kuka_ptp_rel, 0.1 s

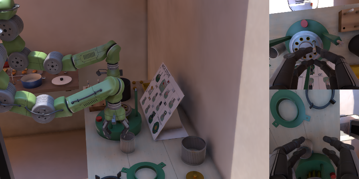R joints -2 3 47 60 124 142 -46, 543 -186 159, 0 0 -100, -99 14 0, 46, tips 18 -31 147, 18 31 147, -18 31 146, -18 -31 146. L joints -8 8 61 40 127 139 39, 572 125 205, 0 0 -100, 12 99 0, 5, tips 18 10 146, 18 -10 146, -18 -6 144, -18 6 144. Torso joints 802. Base. Camera 458 -1354 1034, 13 87 -48, 99 -16 -2

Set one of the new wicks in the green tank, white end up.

R: GRIP(46.1)
L: PTP_REL {A1 -0.02, A2 0.04, A3 -0.90, A4 0.43, A5 0.59, A6 -0.83, A7 0.61}
L: GRIP(0.0)
